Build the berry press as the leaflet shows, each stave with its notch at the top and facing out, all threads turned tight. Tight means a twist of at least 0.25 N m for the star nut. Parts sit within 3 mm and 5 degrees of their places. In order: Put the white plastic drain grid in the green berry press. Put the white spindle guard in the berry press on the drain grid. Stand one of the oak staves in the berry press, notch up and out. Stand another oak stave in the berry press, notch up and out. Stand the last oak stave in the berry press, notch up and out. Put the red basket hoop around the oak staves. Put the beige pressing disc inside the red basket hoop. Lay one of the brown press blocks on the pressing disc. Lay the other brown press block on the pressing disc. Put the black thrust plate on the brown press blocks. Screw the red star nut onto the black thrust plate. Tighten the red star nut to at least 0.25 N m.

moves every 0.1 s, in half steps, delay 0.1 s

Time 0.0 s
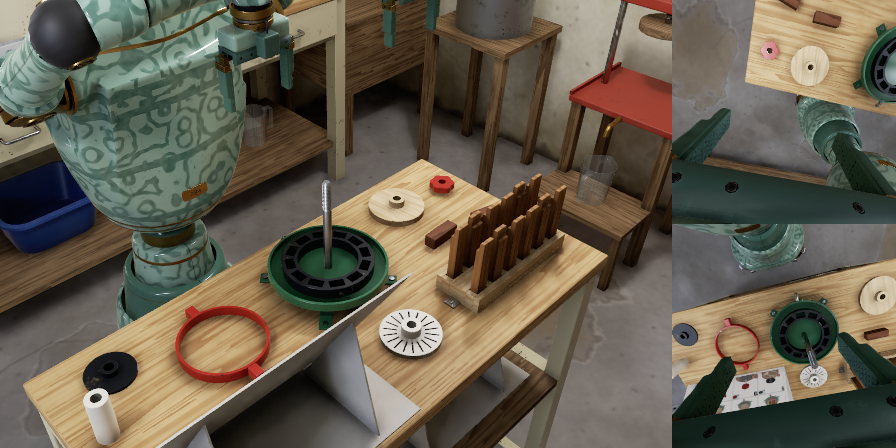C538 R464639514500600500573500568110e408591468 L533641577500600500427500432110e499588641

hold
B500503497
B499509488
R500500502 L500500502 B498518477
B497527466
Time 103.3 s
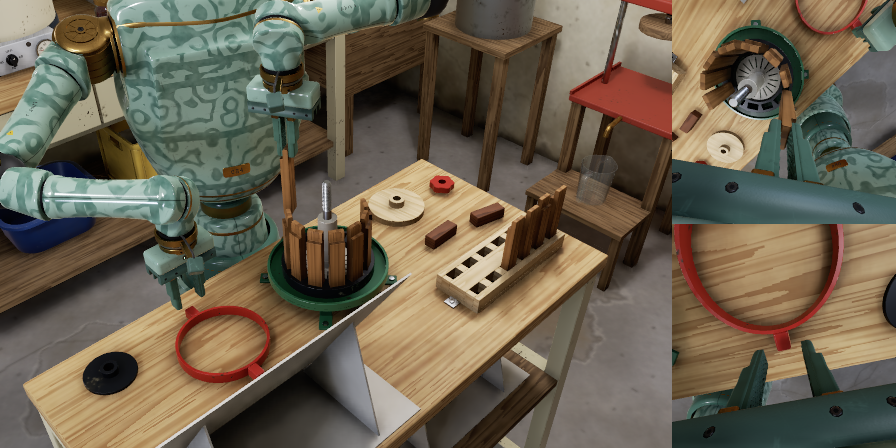C538 R431718473500600500427500431038e359661485 L475664504501600501404500530009e534606545

L500598502
L500574502
L500550502
L499534502e503528495
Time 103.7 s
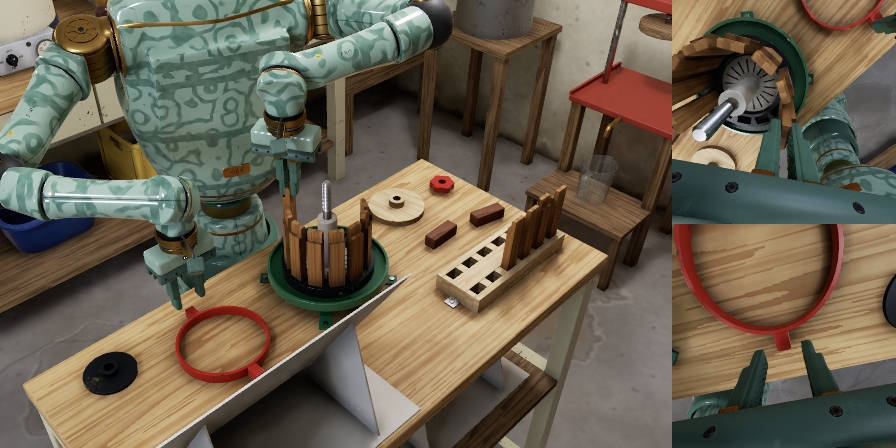C538 R431718473500600500427500431038e359661485 L475682504500600501404500530009e536618542

L499530502e503530495
L500530500
L500528500
L500518502
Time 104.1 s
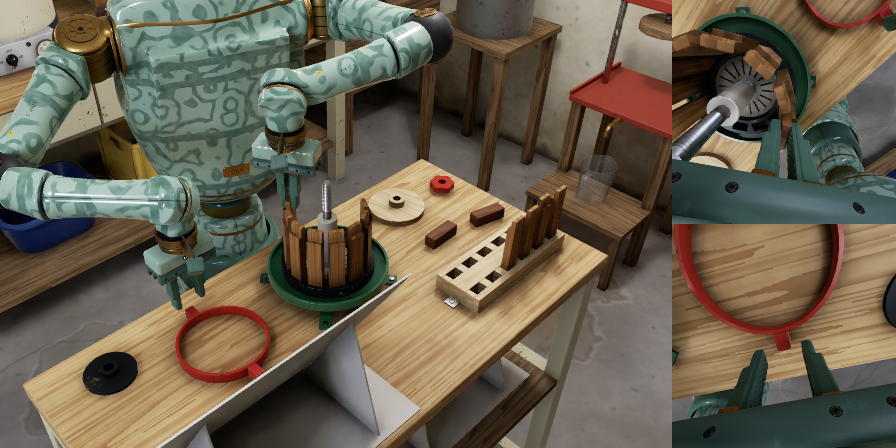C538 R431718474500600500427500431038e359661485 L475689504500600501404500530009e537624541

hold
hold
hold
L500500500502500500517
hold
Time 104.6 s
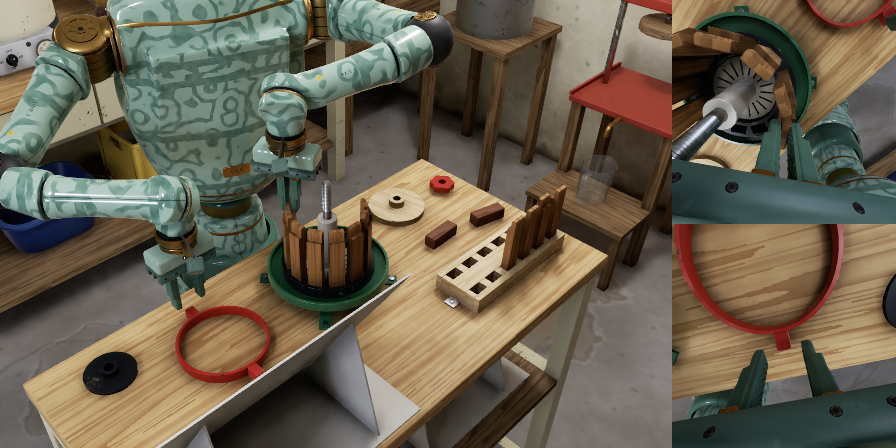C538 R431718473500600500427500431038e359661485 L475691504500600500404500530009e537626541

hold
hold
L499496502
L499480502
L500462502
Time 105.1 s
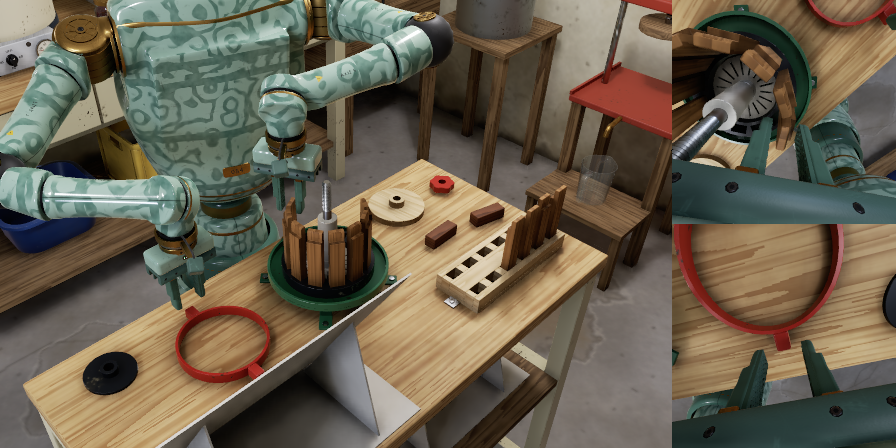C538 R431718473500600500427500431038e359661485 L475691504500600501404500530026e537626541

L509456504500502500500
L522460513500506500500
L553472530500510500500
L582484545500512500500
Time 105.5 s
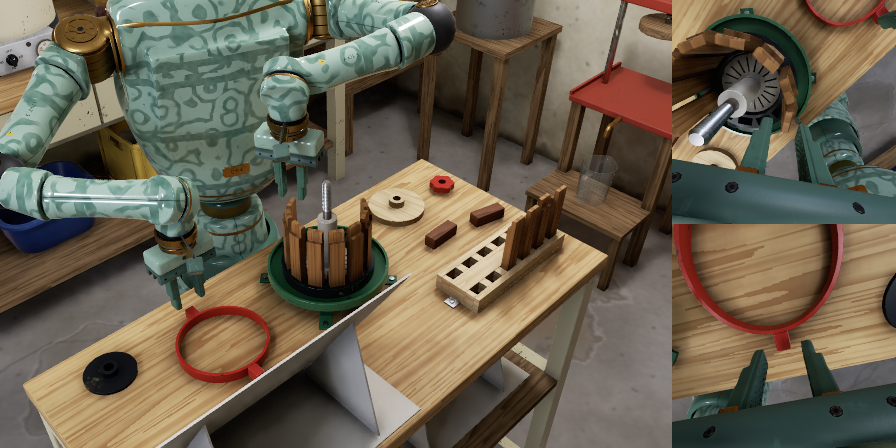C538 R431718473500600500427500431038e359661485 L477683506500600501405500532026e539620543

L601492557500514500500
L608498561500516500504
L612502560500516500500
L617506555501514498500
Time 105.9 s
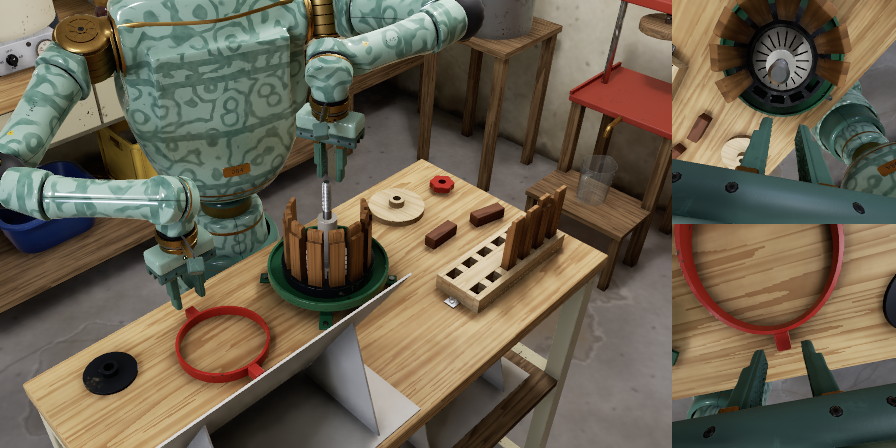C538 R431718473500600500427500431038e359661485 L496681516500600500409499541030e554621560

L620506544501514498500
L625506528502516500500
L628506507502518500500
L628508491501518498500
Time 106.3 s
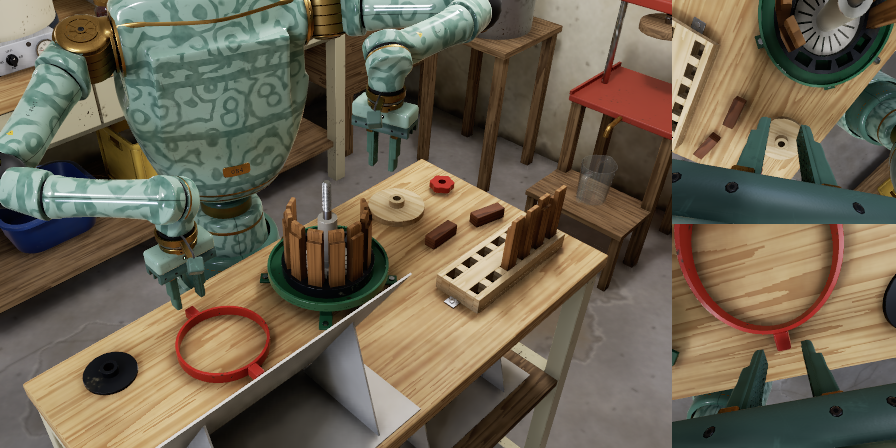C538 R431718474500600500427500431038e359661485 L521682525499600500414499551030e566627583

L624506469500516498500
L620506453500516498500
L615506440500514498500
L609506431500514498500
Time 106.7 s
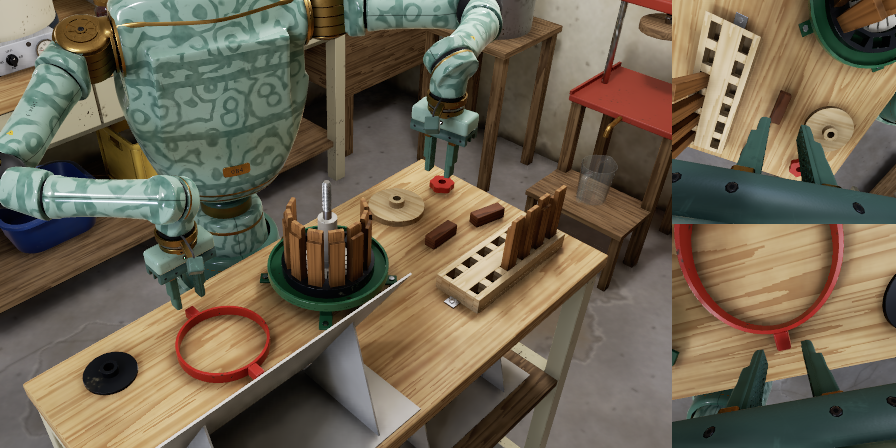C538 R431718474500600500427500431038e359661485 L547683520499600500421499561030e568631589

L605510426499514496500
L601512427499514496500
L586516439497514497500
L565522455498512499500
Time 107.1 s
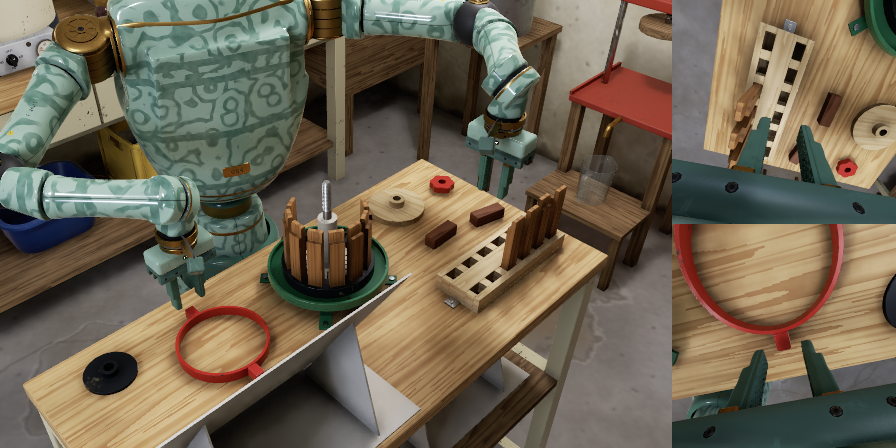C538 R431718473500600500427500431038e359661485 L569685505499600501427499569030e565634577

L537534474
L516544490499504496500
L503548497
L500542500
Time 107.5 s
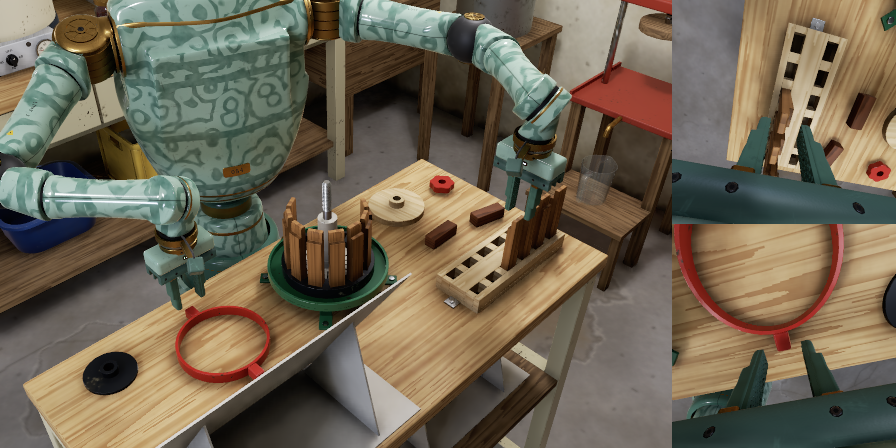C538 R431718473500600500427500431038e359661485 L578692499499600500432499573030e562638569

L498526500
L500510500498500500470
hold
L500498502500500500500
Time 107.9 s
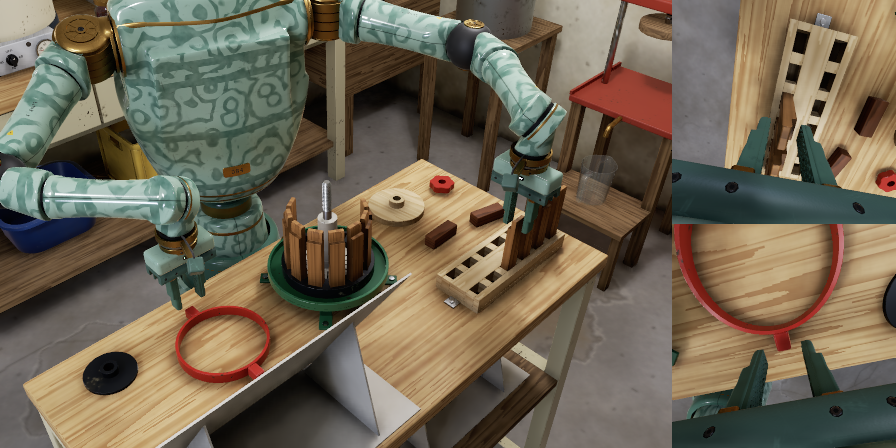C538 R431718473500600500427500431038e359661485 L578698499500600500432500573019e562641570

hold
hold
hold
L498480500
